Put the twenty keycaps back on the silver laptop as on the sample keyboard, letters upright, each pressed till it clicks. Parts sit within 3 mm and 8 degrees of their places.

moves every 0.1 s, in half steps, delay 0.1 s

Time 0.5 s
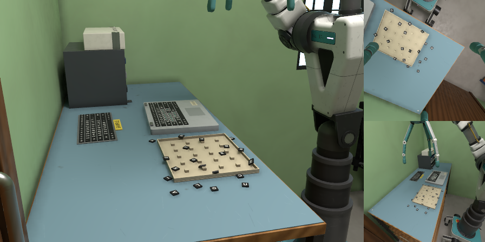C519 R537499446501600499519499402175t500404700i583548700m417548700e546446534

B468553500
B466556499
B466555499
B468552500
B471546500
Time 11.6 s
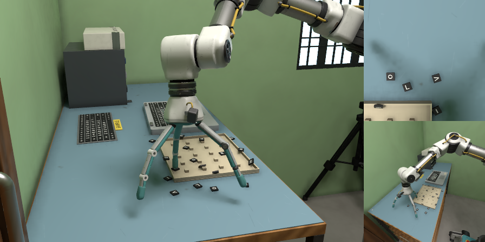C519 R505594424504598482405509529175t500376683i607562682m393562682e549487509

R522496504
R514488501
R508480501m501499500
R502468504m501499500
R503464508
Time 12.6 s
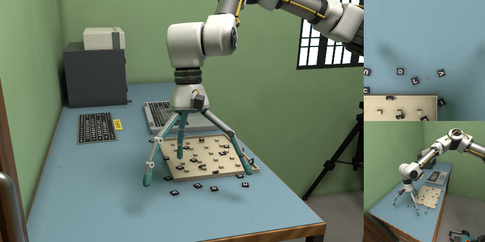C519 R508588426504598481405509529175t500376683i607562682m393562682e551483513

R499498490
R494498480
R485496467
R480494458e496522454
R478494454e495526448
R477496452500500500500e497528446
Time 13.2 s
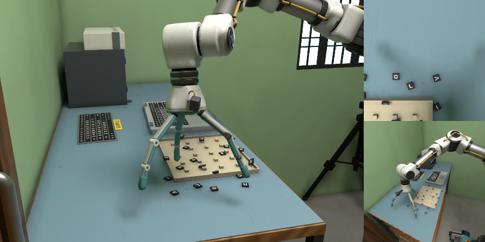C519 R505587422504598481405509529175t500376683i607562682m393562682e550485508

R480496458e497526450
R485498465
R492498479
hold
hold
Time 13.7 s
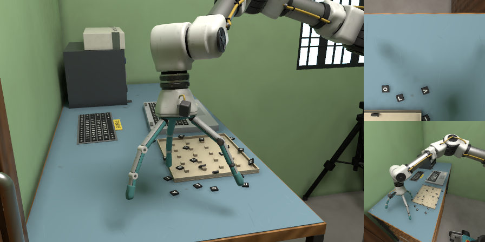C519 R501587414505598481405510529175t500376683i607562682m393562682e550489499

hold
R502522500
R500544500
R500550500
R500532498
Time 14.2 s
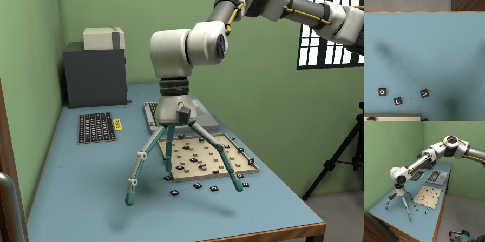C519 R501592414504598481405510529175t500376683i607562682m393562682e549491499

R497512492
R495502488
R488500481
R488498479
R492490483
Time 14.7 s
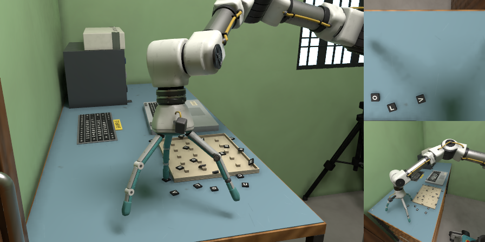C519 R499595412504598482405509529175t500376683i607562682m392562682e549495496

R497480492
R498464502
R501454508e503480510
R503464508e503484508
R502478504e502490502
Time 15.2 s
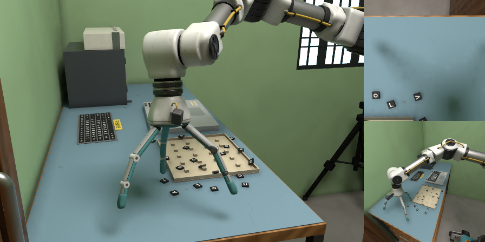C519 R498589411504598481405510529175t500376683i607562682m393562682e549494495

hold
hold
hold
R514498505
R527496514
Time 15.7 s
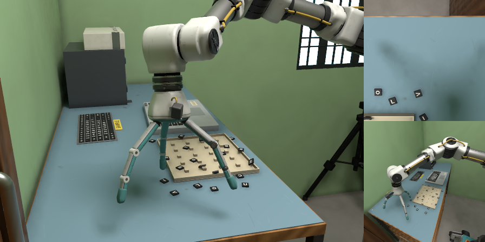C519 R497588412504598481405510529175t500376683i607562682m393562682e550492496

R547490526
R559484535
R570486538e509452553
R572490539e511454551
R572496539e513458549
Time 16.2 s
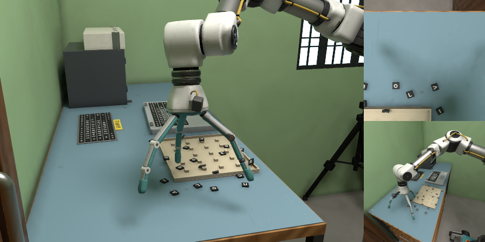C519 R508586418504598481405509529175t500376683i607562682m393562682e551485505

R570498540e514460545
R563504534e510474537
R553508527e509480527
R534508515
hold
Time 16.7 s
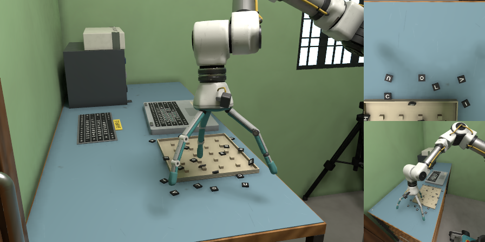C519 R521587426504598481405509529175t500376683i607562682m393562682e554476514

R506500501
hold
hold
R502512498
R504526496
R505530489
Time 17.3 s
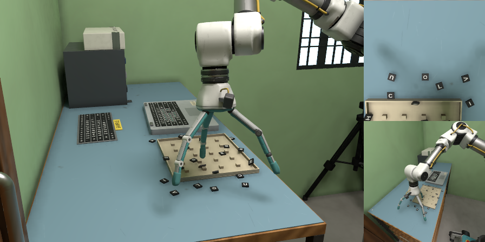C519 R522587426504598481405510529175t500376683i607562682m393562682e554475515

R507522485
R503510492
R502504500
R499504508
R497506512
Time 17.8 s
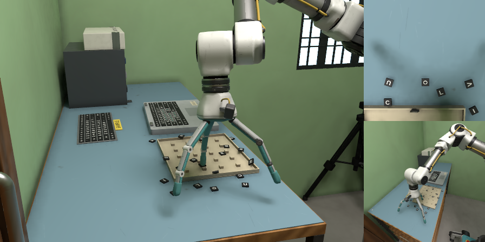C519 R523592425504598482405509529175t500376683i607562682m392562682e553478512

R497506510
R499504508
R500504504
R502504502
hold
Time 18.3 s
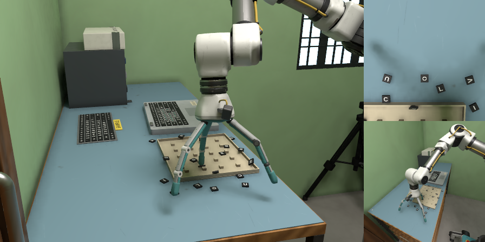C519 R522593427504598482405509529175t500376683i607562682m392562682e553478514

R502502498
R494500499
R486498501
R488490501
R494480501
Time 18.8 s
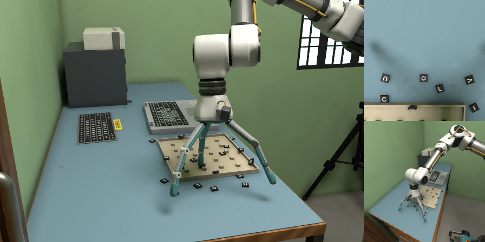C519 R521594427504598482405509529175t500376683i607562682m393562682e552479514

R500466504
R501460506500500500500e505488512
R501470506e505490512
R500484504e502496504
hold
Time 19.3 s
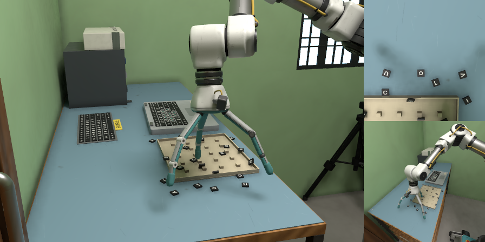C519 R519588429504598481405510529175t500376683i607562682m393562682e553477517

hold
hold
R491498495500512500500
R479496492500524500500
R461490490500544500500
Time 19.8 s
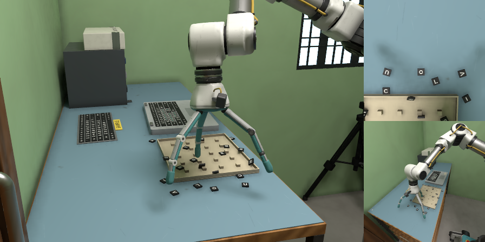C519 R519588429504598481405510530175t500376683i607562682m393562682e553477516

R449484491500556502500
R443484493500566502500e509484463
R440490500500568500500e504496474
R440496506500568500500e493514489
R441498516500568500500e484528505
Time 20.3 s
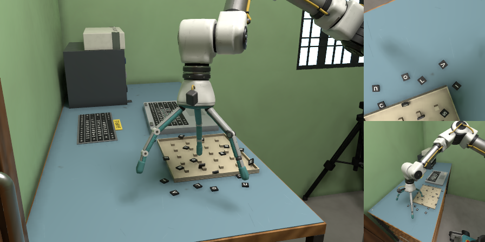C519 R508586427497598481425510565175t500376683i607562682m393562682e555474511

R444498521500568502500e490518501
R448498527500566502500
R458504526500558502500
R470508523500548500500
R483508516500530500500
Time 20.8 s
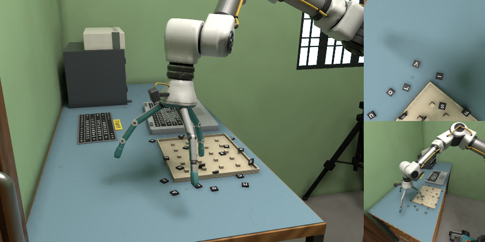C519 R495586432488598485465510593175t500376683i607562682m393562682e554476511

hold
R500498502502504502500
hold
hold
R502508500
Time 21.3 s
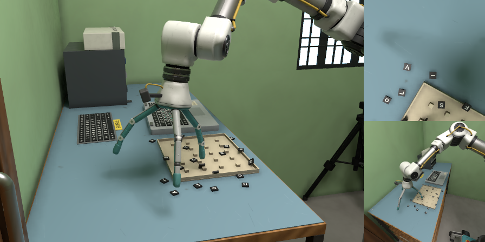C519 R492587434486598487478510597175t500376683i607562682m393562682e554476509

R502518500
R504520498
R503514494
R507510487
R509510485
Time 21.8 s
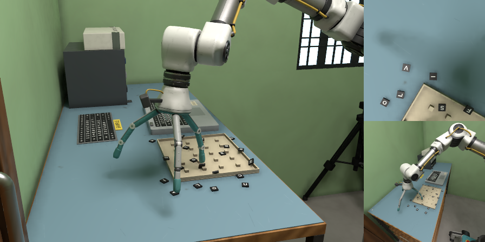C519 R492590434486598487478509597175t500376683i607562682m393562682e554477509

R507510493
R503506508
R500504518
R498504518
R495502514
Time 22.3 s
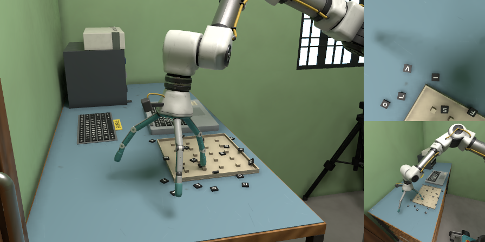C519 R493592434486598488478509597175t500376683i607562682m393562682e553478508

R497500512
R499502508
R500504504e498506500
Re498506496
R502500498
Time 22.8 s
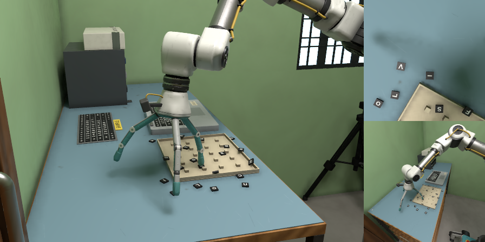C519 R492593437486598487478509597175t500376683i607562682m393562682e553479510

R498500498
R494498501
R494490499
R498480500
R504468502
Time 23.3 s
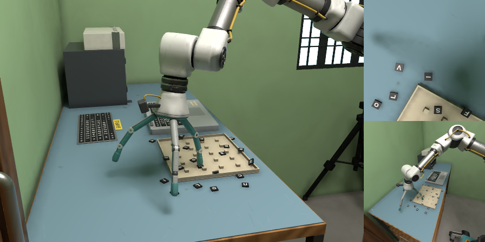C519 R491593437486598488478509597175t500376683i607562682m393562682e553479510

R509460505
R508470503
R506482501
R504494500
hold
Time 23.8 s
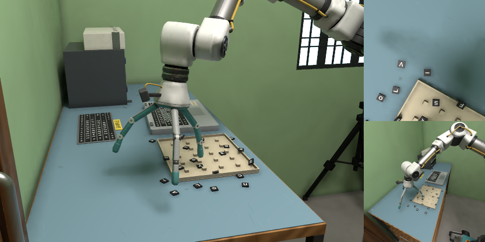C519 R491588438486598487478509597175t500376683i607562682m393562682e554476512

hold
R511498489500496500500
R520496476500494500500e501500488
R534490459500488500500e504496480
R543482448500486500500e508490475
R549484441500482500500e506496473
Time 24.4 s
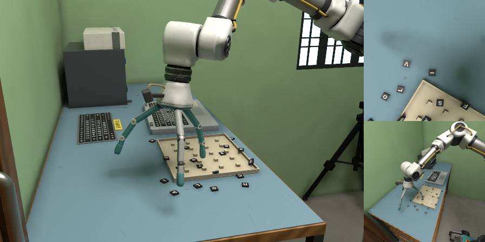C519 R494587435487598487474510596175t500376683i607562682m393562682e554475510

R551492441500482500500e503500472
R545502448500484500500e502504474
R538508456500486500500
R524506474
R513504487
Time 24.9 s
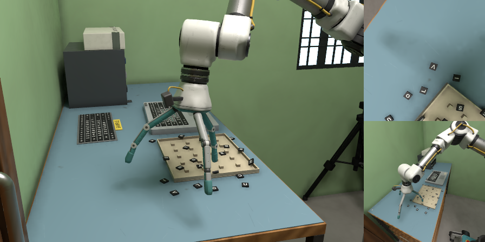C519 R503586423488598485463509592175t500376683i607562682m393562682e556474504

hold
hold
hold
R500510498
R500522498498500500500
R500526496
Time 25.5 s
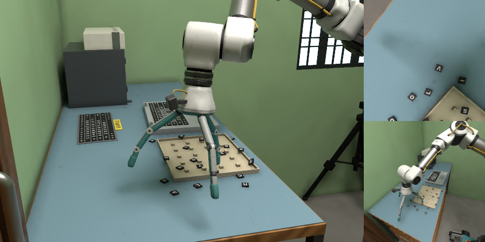C519 R505587422489598485461510592175t500376683i607562682m393562682e556475504

R501520494
R503510488
R505504486
R503502494
R501502508
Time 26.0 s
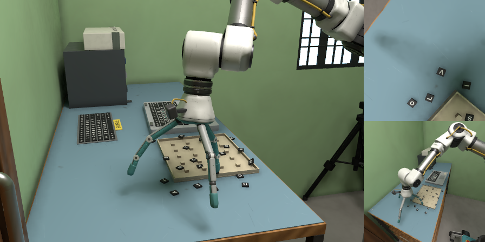C519 R504591420489598484461510592175t500376683i607562682m393562682e554477502

R499504516
R498506518
R499506514
R499506512
R501506506m499500500
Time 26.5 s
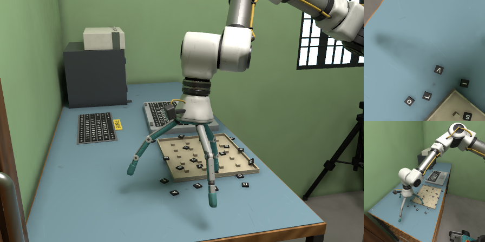C519 R504592423489598485461510592175t500376683i607562682m393562682e554478504

R502506504
hold
Rm501500500
R500500504
R497500510
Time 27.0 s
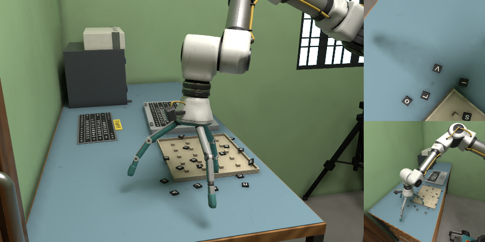C519 R504593424489598484461510592175t500376683i607562682m391563682e554478505

R492500519
R490498521e497502514
R492490517e499498512
R497480506
R504466504500498502500
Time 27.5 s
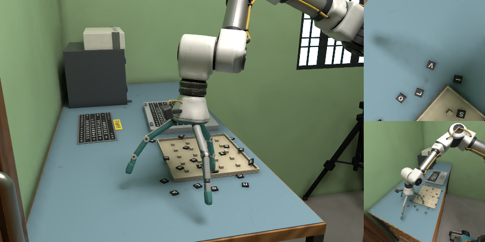C519 R502594427489598484462510592175t500376683i607562682m393562682e554477507

R509462505
R507468505
hold
hold
hold
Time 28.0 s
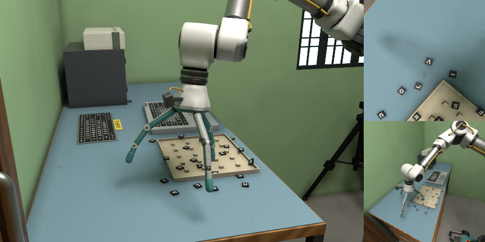C519 R503588429488598484461510591175t500376683i607562682m393562682e555474509

R512504477
R518510460
R516522460
R510530477
R503528494e493518485
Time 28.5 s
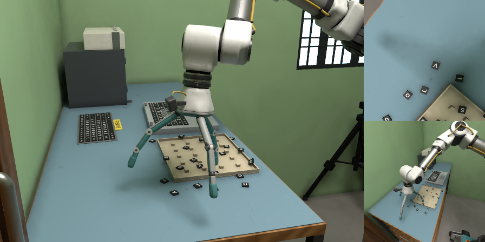C519 R504589424489598484461510591175t500376683i607562682m393562682e555475506

R502518500e497508490
R499508508500500500500e498504500
R498500516e495506511
R492500525
R488498525m499500500
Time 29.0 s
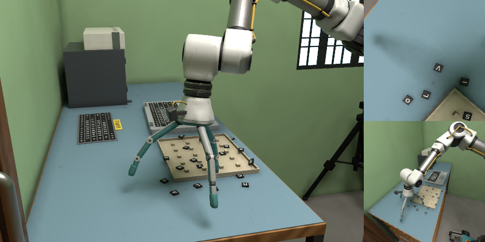C519 R504593424489598485461510591175t500376683i607562682m393562682e554477504

R492490517
R497480508
R504468504
R509462505
R509470505
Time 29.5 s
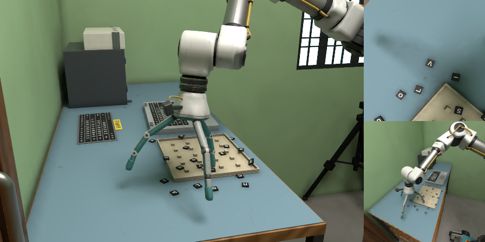C519 R503591428489598485461510591175t500376683i607562682m392562682e554476508

hold
hold
hold
R515498491500498500500
R531496485500494500500
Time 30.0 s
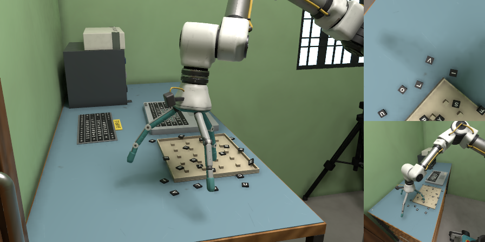C519 R503588429489598484461510591175t500376683i607562682m392562682e555474510

R550490475500488500500e509484489
R563482468502484500500e513480487
R573484463500482500500e515478485
R577492465500482500500e513482485
R569502469500484500500e509488487
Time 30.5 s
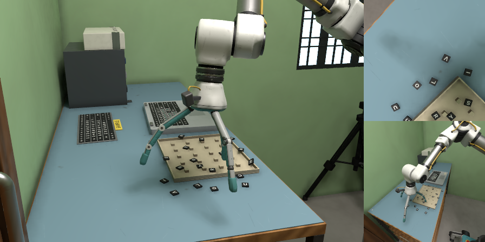C519 R513586424490598484453510588175t500376683i607562682m392562682e558470507

R556508475500486500500
R535508483
hold
R506500497
hold
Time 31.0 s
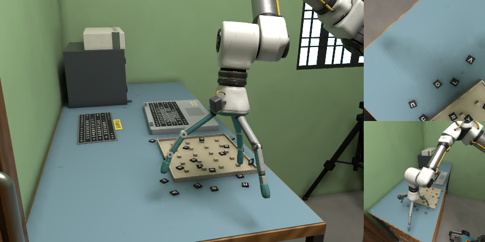C519 R523587419491598483446510583175t500376683i607562682m392562682e559468505

hold
R504522498
R504544496
R504548496
R504532496
R507512493
